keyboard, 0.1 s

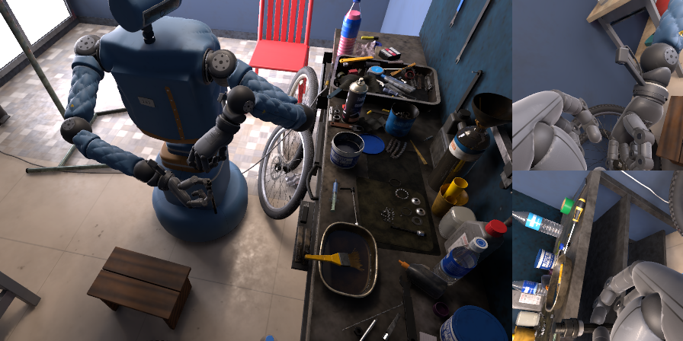R -135 789 588, 97 -4 22, 21 47 -86, 0, tips 16 37 107, 24 52 109, 6 45 63, -14 43 56. L -135 690 600, -1 100 -4, 81 3 59, 15, tips 17 -24 107, 26 -68 109, 6 -44 75, -13 -40 67. Camera 876, 0 76 65, 100 0 0

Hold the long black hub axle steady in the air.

L> a2 f2 s3 i1
